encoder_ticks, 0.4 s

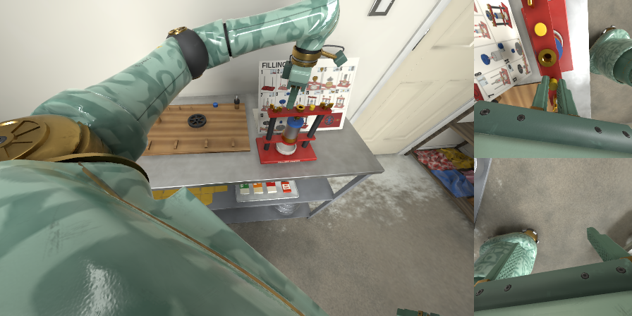R joints 21 68 -48 94 83 -72 43, 351 -449 722, 0 0 -100, 0 -100 0, 110. L joints 95 31 -77 77 129 -125 19, 569 194 1049, 0 0 -100, -94 -34 0, 15. Torso joints 332. Base. Head 40 55. Camera 124 46 1358, 44 37 -82, 64 -77 0
2282,2817,1505,3116,2989,1227,2537,110,3126,2396,1168,2919,3518,626,2262,15,332,0,0,2048,2501,2670

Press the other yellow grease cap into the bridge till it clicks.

2282,2817,1505,3116,2989,1227,2537,110,3112,2396,1171,2920,3500,638,2254,0,332,0,0,2048,2501,2670
